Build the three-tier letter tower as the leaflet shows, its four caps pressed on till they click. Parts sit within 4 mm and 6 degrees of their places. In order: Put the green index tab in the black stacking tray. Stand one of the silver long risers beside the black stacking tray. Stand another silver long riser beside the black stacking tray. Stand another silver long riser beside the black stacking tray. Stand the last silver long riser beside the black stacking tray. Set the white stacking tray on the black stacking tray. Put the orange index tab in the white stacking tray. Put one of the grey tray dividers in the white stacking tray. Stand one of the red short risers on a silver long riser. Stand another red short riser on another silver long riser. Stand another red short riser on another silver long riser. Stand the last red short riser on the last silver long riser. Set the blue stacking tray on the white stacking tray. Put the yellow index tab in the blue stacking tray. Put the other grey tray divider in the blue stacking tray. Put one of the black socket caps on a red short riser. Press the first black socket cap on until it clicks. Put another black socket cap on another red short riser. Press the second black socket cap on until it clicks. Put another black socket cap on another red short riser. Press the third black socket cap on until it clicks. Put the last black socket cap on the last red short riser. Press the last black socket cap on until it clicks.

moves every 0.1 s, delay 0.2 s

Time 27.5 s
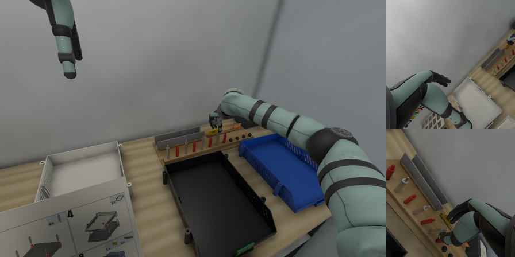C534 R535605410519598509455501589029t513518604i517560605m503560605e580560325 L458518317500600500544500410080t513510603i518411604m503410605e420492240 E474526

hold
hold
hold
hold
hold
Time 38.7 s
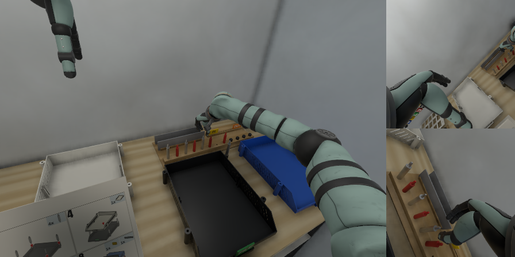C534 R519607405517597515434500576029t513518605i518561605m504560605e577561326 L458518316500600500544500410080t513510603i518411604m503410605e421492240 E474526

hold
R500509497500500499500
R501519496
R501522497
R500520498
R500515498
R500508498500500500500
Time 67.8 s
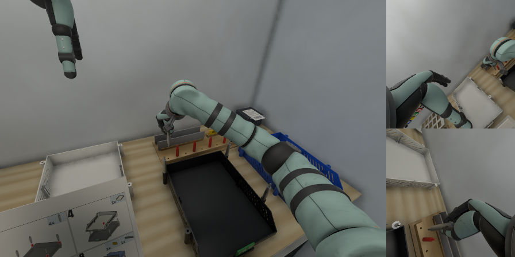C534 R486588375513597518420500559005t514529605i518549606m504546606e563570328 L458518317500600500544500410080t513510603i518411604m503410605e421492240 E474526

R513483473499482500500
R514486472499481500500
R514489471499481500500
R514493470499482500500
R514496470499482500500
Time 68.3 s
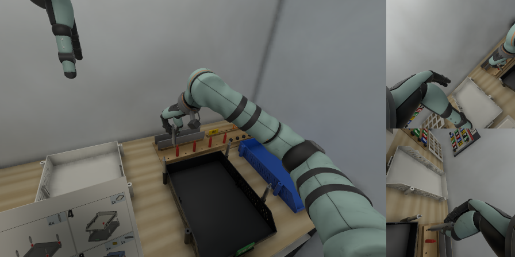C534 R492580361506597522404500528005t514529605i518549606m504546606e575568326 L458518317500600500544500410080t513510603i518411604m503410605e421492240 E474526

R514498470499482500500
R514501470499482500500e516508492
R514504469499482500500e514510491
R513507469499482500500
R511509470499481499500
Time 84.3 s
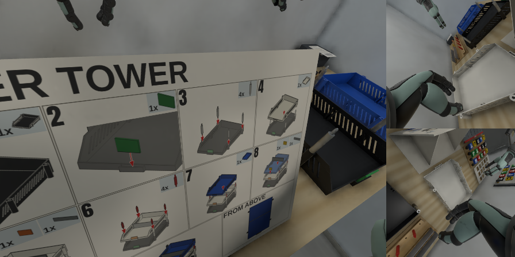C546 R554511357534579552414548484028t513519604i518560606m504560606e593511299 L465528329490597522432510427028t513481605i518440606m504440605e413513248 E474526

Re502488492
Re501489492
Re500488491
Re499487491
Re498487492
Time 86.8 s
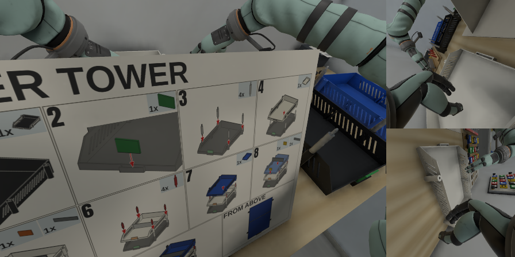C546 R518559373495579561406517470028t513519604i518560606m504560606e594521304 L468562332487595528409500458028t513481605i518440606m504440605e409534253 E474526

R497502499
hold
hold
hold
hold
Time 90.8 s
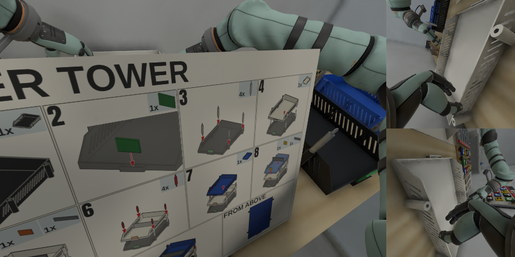C546 R503565358483582555408507461019t513523604i518555606m504556606e592523305 L439565350475587543411497455020t513477605i518444606m504444605e408539253 E474526

R500514498t500504500i500493499m500494499 L500514498t500495500i500507500m500505500
R500507498t500504500i500494500m500495500 L500508498t500494500i500507500m500505500
R500502498t500504500i500495500m500496500 Lt500494500i500507500m500505500
Rt500505500i500495500m500496500 Lt500494500i500506500m500505500
Rt500505500i500499500m500495500 Lt500494500i500503499m500506500
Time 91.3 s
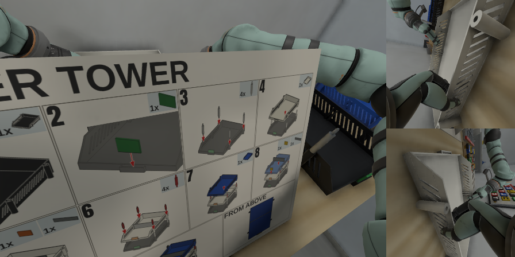C546 R503573358484581556408507462005t513529605i518546606m504548605e593525305 L439573350476586544410498456004t513469605i518453606m504451606e407544252 E474526

R500499499t500505500m500495500 L500499498t500498500m500506500
Rt500501500i499497499m499500500 Lt501484493i499513495m500504497
Rt502514494i498487495m500496497 Lt504470484i498521490m500508494
Rt504527486i498478490m500491494 Lt506461474i496527484m501511492
Rt505534478i498473484m501487492 Lt506462476i496526485m501510494
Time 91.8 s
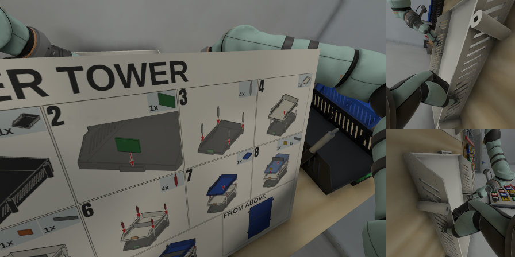C546 R503573358484581556408507462000t513533605i517545606m503546605e593525305 L439573350476586544410498455000t513466605i519457606m503456605e407544253 E474526

Rt505533479i498474485m501488493 Li496527484
Rt505534479i498473485
hold
hold
hold
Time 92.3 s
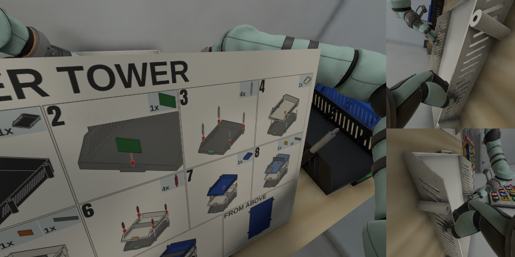C546 R503573358483581556408507462000t513534604i518543606m504544604e593525305 L439573350476586544410498455000t513465605i518456606m503456605e407544252 E474526

R500490499 L500490498
R500479499 L500480498
R501468498 L501468498e507482504
R502460497 L502459497
R502452497500499500500e494486498 L502452496
R500448497e491483498 L501448495
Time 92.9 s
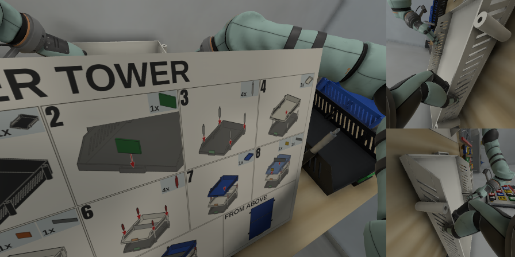C546 R504561357483581556408507462000t513534604i518543606m505544604e593522304 L439561349476586544410498456000t513465605i518456606m503456604e409537253 E474526

R497447494e489484499 L497447491500499501500
R493447490501499500500e487485500 L493447488
R488448485e483482500 L489448484500499500500
R485450482e481480499 L485450481
R481452480500499500500 L482453478500499500500
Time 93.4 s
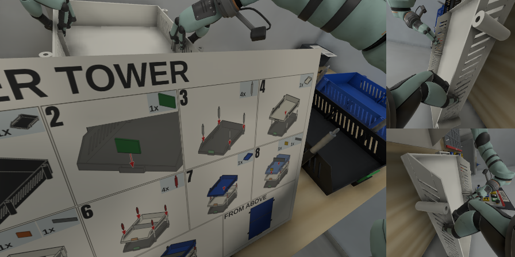C546 R502536355482581555408507461000t513534604i518543606m505544604e589512302 L438536346475586544411497455000t513465605i519456606m503456604e412522251 E474526

R479455478 L480455475
R477458475 L477458473500499500500
R475460472 L476460471
R474462470501499500500 L474463469500499501500
R473465468e470488499 L473465467
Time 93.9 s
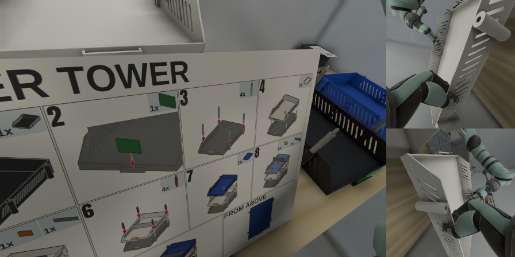C546 R491512344482582555409507460000t513534604i518543606m505544604e577501300 L427512334475586544412498453000t513465605i518456606m503456604e410511244 E474526

R472468466500499500500e468491500 L473467464500499500500
R473471465500499500500e468492499 L474470462499498500500
R475473462e471492497 L476473459
R481478461500498500500e477493496 L481478458500499500500
R499487464 L499487460500498500500
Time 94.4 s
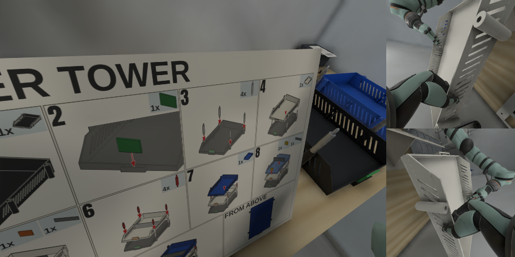C546 R476495326481582555409507458000t513534604i518543606m505544604e563495298 L413495315474586543413498451000t513465605i518456606m503456604e404504233 E474526

R518498471500498500500 L519498466
R528504484e522512507 L528504480499499501500
R527505496500499500500 L526506494499499500500
R516504502 L516505501
R505501501 L505501500
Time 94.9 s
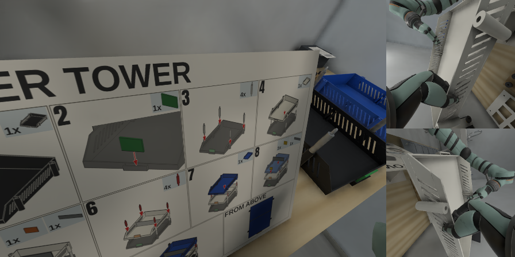C546 R480493312479581555411507456000t513534604i518543606m505544604e569496299 L417492299472586543414497449000t513465605i518456606m503456604e396505223 E474526

hold
hold
hold
Ri497474485m500490495
R503499500 L502499500
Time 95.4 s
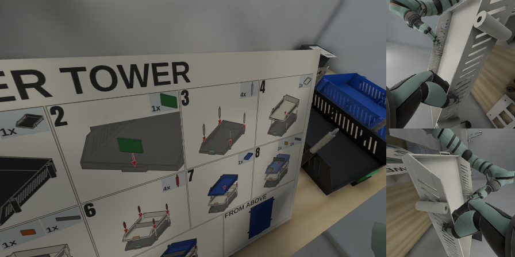C546 R482494312479581554411507455000t513534604i518543606m505544604e570497299 L419493299473586542414498449000t513465605i519456606m503456604e396505223 E474526

R504499500 L502499500
Rm497488494 L502498499
hold
hold
Ri497475485m500490494 Lt505463476i496528483m501509495
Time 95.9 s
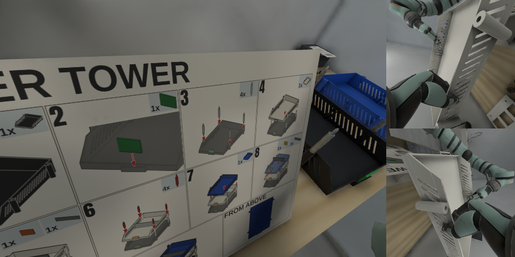C546 R483494313479581554411507455000t513534604i518543606m505544605e571497299 L419494300473586542414498449000t513465605i519456606m503455604e396505223 E474526

R501497499
R502493498 L501493498e503495502
R503487497e497496502 L502486496e504490500
R503481495501500501500m503491495e496491501 L503480495501500501500e505485500
R502478495e497486499 L502477495e506482500
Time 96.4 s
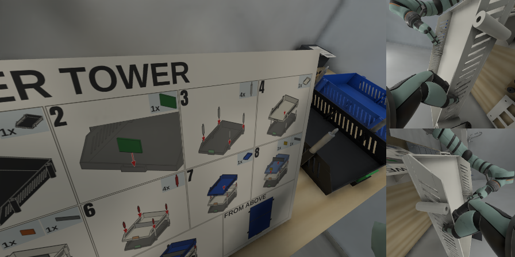C546 R483494313479582554411507455000t512534604i518543606m502544605e570497299 L419493300473586542414498449000t513465605i518456606m504455605e397504223 E474526

R502474497501500500500e495482497 L501474497e508479502
R502471499t504534479m499489494e494478495 L501471498e510475502
R501475499e496480496 L501475499e508478501
R501477499e497480496 L501477499e507478500
R501477499m502491495e498479495 L500476499e508477499
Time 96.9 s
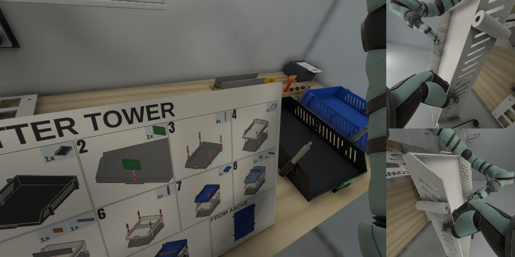C541 R478497321478581555412507454000t513534604i518543606m503544605e564503307 L415496307472586543415498448000t513465605i518456606m504455605e397509230 E474526

R501476499e498479495 L500476499e508477499
R501477499e498479495 L501477499e508478499
R501478499m499489494e498480495 L501478499e507478499
R501476500e497480495 L501477499e509478500
R501476500e496480494 L500476499e509478501
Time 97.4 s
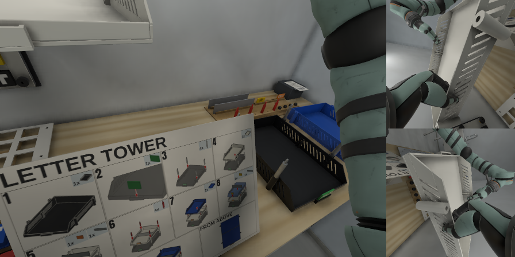C538 R473502329477581555412507453000t513534604i518543606m506544605e559507313 L410501315471586542415498447000t513465605i518456606m504455605e397512236 E474526

R501478499e497481495 L500478499e509479501
R501479499m497488493e497481495 L500479499e508479501
R501479500e497481495 L500479499e508479501
R501479500e496482495 L501478499e509479501
R502480499m499489494e496483496 L501480499e509481502
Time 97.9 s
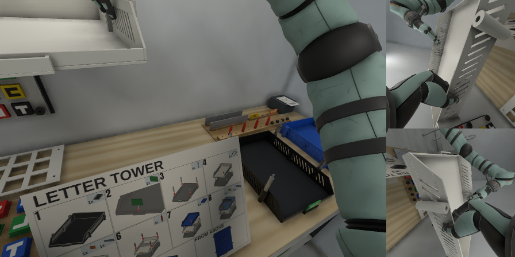C535 R469505337477581554412507453000t513534604i518543606m506544605e554511317 L406505322471586542415498447000t513465605i518456606m504455605e397515242 E474526

R501481499e496484496 L501481499e509482503
R501481500500500500500e495485497 L500482500e509482503
R501481500m498488493e495485497 L500482499e509482503
R501483500e495486497 L500483499e508484503
R501486499500500499500e496489499 L500486499500500500500e507486504
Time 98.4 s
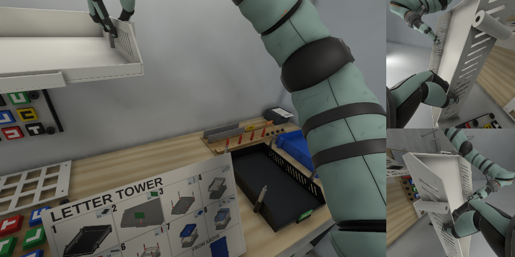C532 R466508343477581554412507452000t513534604i518543606m507544605e550514321 L403507328471586542416498446000t513465605i518456606m504455605e398517248 E474526

R501490499m502492495e497491500 L500490499e504490503
R501495500e498498501 Le501496503
L501499499
Rm501490495
R501498499
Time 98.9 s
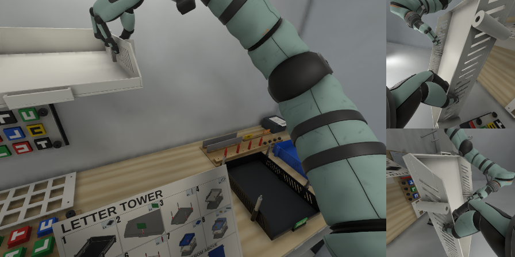C531 R463512347477581554413507452000t512534604i518543606m504544605e547519325 L400512333471586542416498446000t513465605i518456606m504455605e397522252 E474526

Rm499489494
R502496497500500500500m497488493
B499497501
B497491502
Rm500490494 B495485503
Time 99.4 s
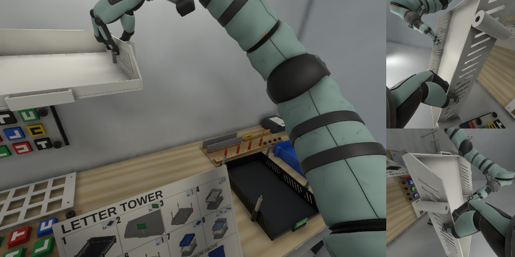C531 R464512347477581553413507452000t513534604i518543606m505544605e547519324 L401512332471586542416498446000t513465605i518456606m504455605e398522252 E474526

L506496499499500501500 B492478504
B490471505
Rm497487492 B488464506
B486459508
Rm498488493 Li496529483m500509496 B484454509
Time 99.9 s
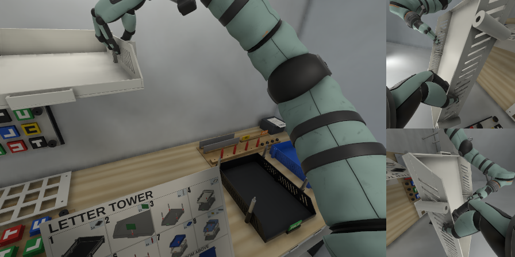C531 R464512347477581553413507452000t513534604i518543606m507544604e551519325 L401512332471586541416497446000t513465605i518456606m504455605e401521252 E474526

Rm500490495 B483449509
B482444510
L504497499 B480441511
B479438512
B479435512
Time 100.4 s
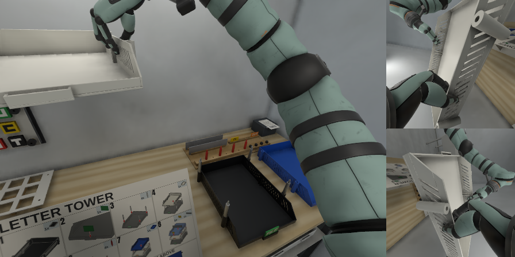C531 R464512347477581553413507452000t513534604i518543606m505544605e551519325 L401512332471586541416498446000t513465604i518456606m504455605e402521252 E474526

B478433512
B477432512
B477432513
B478433513
B478434512
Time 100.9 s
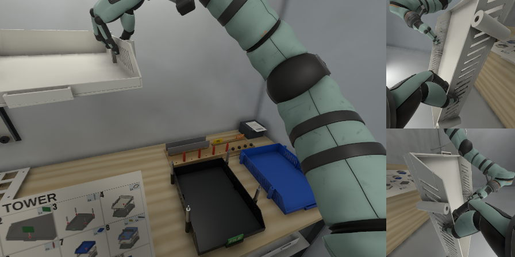C531 R463512347477581553413507452000t513534604i518543606m505544605e550519325 L400511332471586541416497446000t513465605i518456606m504455605e402521252 E474526

B478435512
B480438511
Rm499489494 B481441511
B481445510
Rm499488493 B483449509
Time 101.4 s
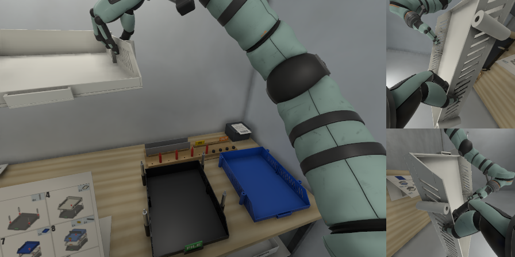C531 R463512347477581553413507452000t513534604i518543606m505544605e549519325 L400511333471586541416497446000t513465605i518456606m504455605e400521252 E474526

Ri497475486m498487492 B485454508
Rm499488493 B486460508
Rt505534478m501492496 B488466507
Rm502493497 B491472505
B493478504
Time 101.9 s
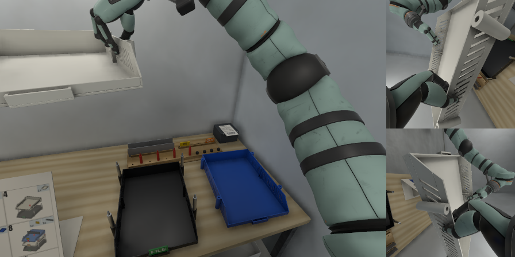C531 R463512347477581553413507452000t512534604i518543606m502543605e547519324 L400511333471586541416497446000t513465605i518456606m504455605e398521252 E474526

Rt505534479m501491496 B495485503
Rm501490494 B497492502
R498498497
hold
Rm499489493
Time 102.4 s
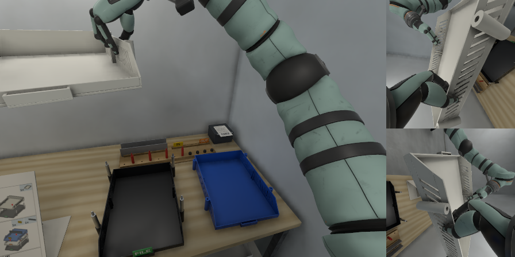C531 R463512347477581553413507452000t513534604i518543606m504544605e545519324 L400511332471586541416497446000t513465605i518456606m504455605e397521252 E474526

hold
Rm498487492
Rm497486492
hold
Rm500490495
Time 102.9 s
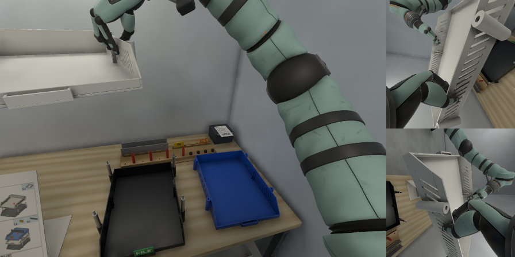C531 R464512347477581553413507452000t513534604i518543606m505544604e547519324 L400511332471586541416497446000t513465605i518456606m504455605e398521252 E474526

hold
hold
R503509502m499488493 L503509503
R506521506500501500500 L506521509500501500500
R510532509500503500500 L509532514500503500500
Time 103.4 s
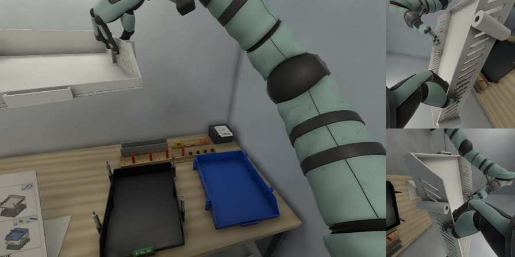C531 R464512347477581553413507452000t513534604i518543606m505544605e548520325 L400512333471586541416497446000t513465605i518456606m504455605e397523252 E474526

R514540509500504499500 L512540517500505500500
R516544508499505499500 L514544517499505500500
R517544506499505500500 L515544516499505500500
R517543504500504500500 L515543515500505500500
R517543503500504499500 L515544514500505500500
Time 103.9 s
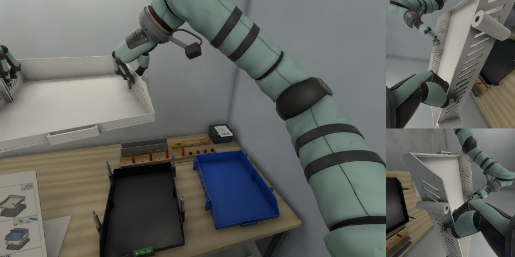C531 R470534352481582554409507458000t513534604i518543606m506544605e560534330 L406533342474587542412497452000t513465605i518456606m504455605e395537256 E474526

R516543504499505499500 L515544513500505500500
R516544504499505499500 L515545513500505500500
R516545503499505499500 L515545513500505500500
R516545502499505499500 L515545512499505500500
R515544501500504500500 L515545511499505500500
